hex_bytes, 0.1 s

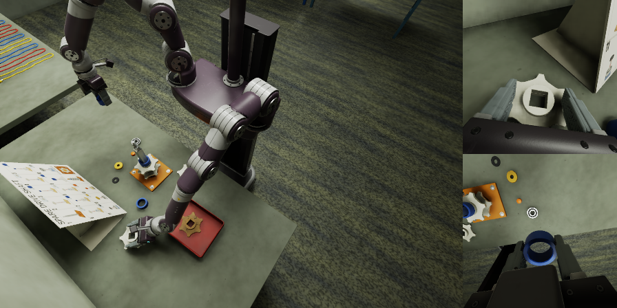R -507 687 674, 0 100 -1, -80 1 60, 47. L -378 972 183, -81 57 -12, -15 0 99, 72. Base. Camera 1001, 4 85 52, 100 -4 0

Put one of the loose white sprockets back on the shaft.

8008008008008008009BE7F98037F8800800800A91800800800
